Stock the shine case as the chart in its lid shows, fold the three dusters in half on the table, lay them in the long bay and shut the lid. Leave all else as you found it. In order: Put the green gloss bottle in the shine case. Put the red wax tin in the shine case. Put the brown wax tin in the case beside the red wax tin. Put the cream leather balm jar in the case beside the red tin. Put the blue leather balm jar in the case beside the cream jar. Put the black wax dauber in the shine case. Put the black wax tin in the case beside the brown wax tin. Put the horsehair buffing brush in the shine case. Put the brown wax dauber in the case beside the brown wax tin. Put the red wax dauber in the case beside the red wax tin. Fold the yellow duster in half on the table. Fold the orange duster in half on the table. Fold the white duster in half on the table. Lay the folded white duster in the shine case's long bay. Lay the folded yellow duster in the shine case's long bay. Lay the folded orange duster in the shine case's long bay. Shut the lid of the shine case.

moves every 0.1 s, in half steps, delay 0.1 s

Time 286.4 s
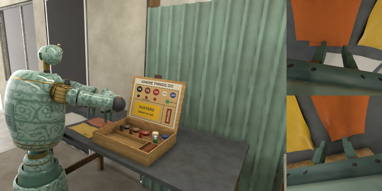C514 R435642594501600501559499581040e463585526 L392648629488598484443480421040e332585666

R497498500498500501500
hold
hold
L501508502
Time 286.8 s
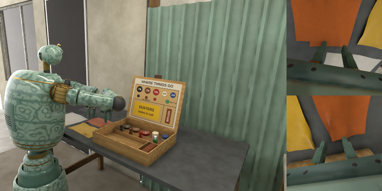C514 R435642594500600500559500581040e463585527 L392648629488598483443479421040e332585666

L504516505
L505522506
L505520506
L502512503
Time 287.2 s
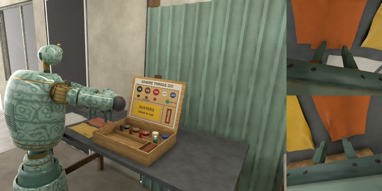C514 R435642594500600500559500581040e463585527 L393652630488598483443479421040e332588665

hold
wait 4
L499500498
L499502498
hold
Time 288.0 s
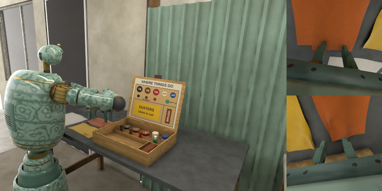C514 R435642594500600500559500581040e463585527 L393653630488598483443479421040e332588665

L499502498
hold
L499502498
hold
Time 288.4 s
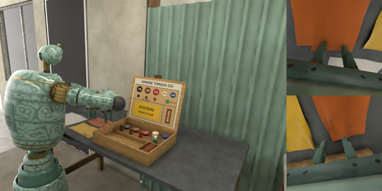C514 R435642594500600500559500581040e463585527 L393654630488598483443479421040e332589665

L500502500
L498502497
L495502494
L491502492
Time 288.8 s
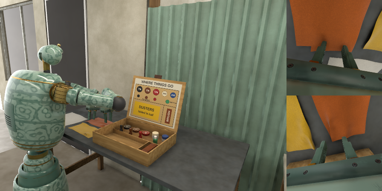C514 R435642594500600500559500581040e463585527 L393654630488598483443479421040e332589665

L491500492
L491500492
L491500492
L491500492
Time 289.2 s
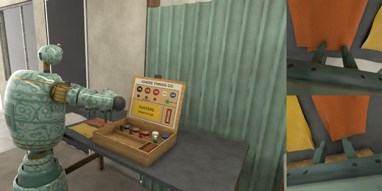C514 R435642594500600500559500581040e463585527 L392654629488598483443480421040e332589665

L491498492
L491500492
L491500492
L491500492
